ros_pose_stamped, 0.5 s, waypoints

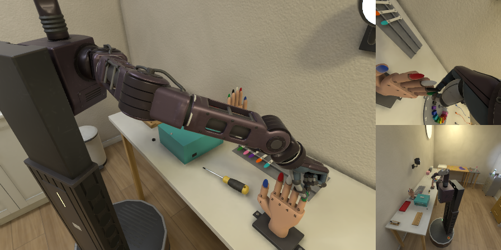R 27 -765 213, -25 -29 -92, 78 -62 -2, 0, tips 11 33 104, 14 42 105, 5 38 53, -8 36 47, -18 35 43. Base. Camera -392 -681 644, 73 40 -56, 46 -89 -4
pose: {position: {x: 0.0266, y: -0.7646, z: 0.2130}, orientation: {x: 0.883, y: 0.426, z: -0.182, w: 0.079}}
gripper: {position: 0.0000}
thumb: {thumb_x: 0.0110, thumb_y: 0.0326, thumb_z: 0.1038}
index: {index_x: 0.0141, index_y: 0.0424, index_z: 0.1052}
middle: {middle_x: 0.0052, middle_y: 0.0376, middle_z: 0.0528}
ring: {ring_x: -0.0085, ring_y: 0.0363, ring_z: 0.0475}
little: {little_x: -0.0181, little_y: 0.0347, little_z: 0.0432}
base: {forward: 0.0000, left: 0.0000, turn_left: 0.000}

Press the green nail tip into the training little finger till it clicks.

pose: {position: {x: 0.0267, y: -0.7648, z: 0.2144}, orientation: {x: 0.882, y: 0.427, z: -0.182, w: 0.076}}
thumb: {thumb_x: 0.0161, thumb_y: 0.0485, thumb_z: 0.0979}
index: {index_x: 0.0170, index_y: 0.0266, index_z: 0.0981}
middle: {middle_x: 0.0051, middle_y: 0.0376, middle_z: 0.0531}
ring: {ring_x: -0.0086, ring_y: 0.0365, ring_z: 0.0473}
little: {little_x: -0.0177, little_y: 0.0347, little_z: 0.0437}
